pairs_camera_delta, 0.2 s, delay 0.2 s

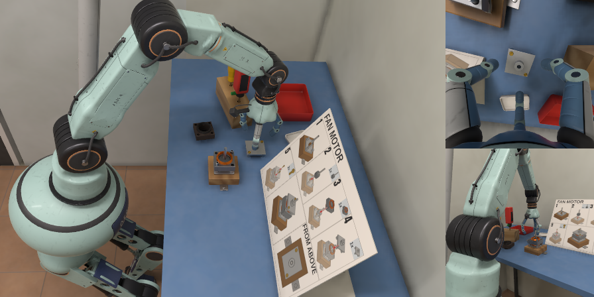R 107 -42 1296, -8 67 74, 21 -72 67, 80, tips 0 -48 146, 42 24 147, -41 24 147. Base. Camera 998, 7 -67 -74

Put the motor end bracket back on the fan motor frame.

position x=+1 y=+5 z=+3 rotation rx=+0.0 ry=+0.0 rz=-0.1 grip=-29 thumb thumb_x=+0 thumb_y=+17 thumb_z=+0 index index_x=-14 index_y=-8 index_z=+0 middle middle_x=+15 middle_y=-8 middle_z=+0 | base forward=+0 left=+0 turn_left=+0.0
